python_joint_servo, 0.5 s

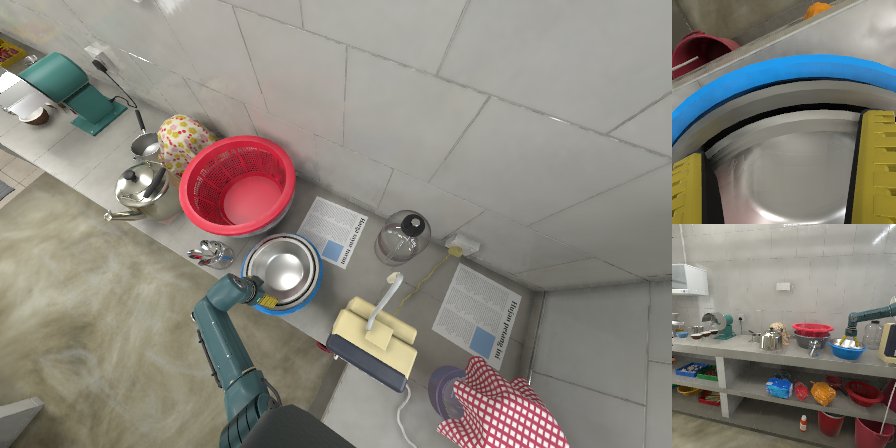R joints -72 -23 53 43 -5 -72 -99, 175 285 121, 9 0 -100, 13 99 1, 92. Torso joints 668. Base. Camera 248 28 939, 31 18 -93, 50 -87 0
arm.servo_j([-1.262, -0.402, 0.933, 0.750, -0.089, -1.256, -1.723])
arm.gripper.move(0.092)
torso.move(0.668)
base.move(0.000, 0.000, 0.000)

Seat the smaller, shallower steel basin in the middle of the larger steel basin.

arm.servo_j([-1.263, -0.395, 0.929, 0.743, -0.089, -1.260, -1.723])
arm.gripper.move(0.091)
